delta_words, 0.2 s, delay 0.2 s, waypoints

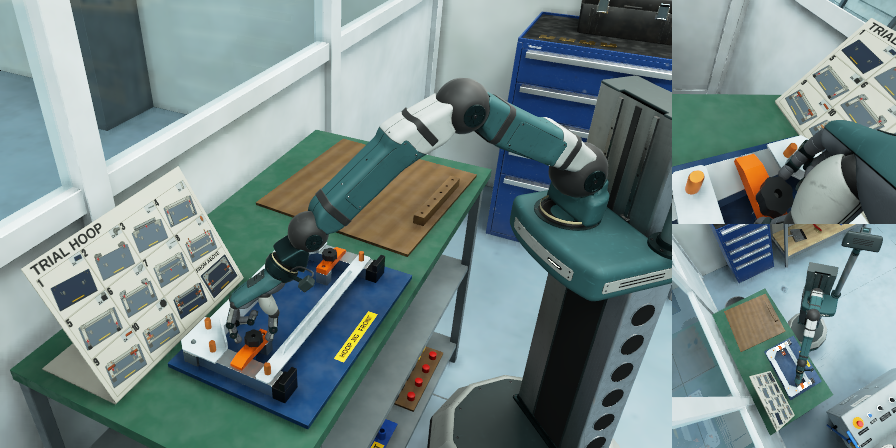R -155 849 891, 2 98 -19, -100 0 -8, 28, tips 15 17 124, 15 76 125, 7 43 74. Base. Camera 1746, 0 55 83, 100 -1 0

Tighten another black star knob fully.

R right 27 up 23 away 86 tipaway 6 ccw 2 tipleft 2 close 1t500499500i500501500m500501500 B500500500
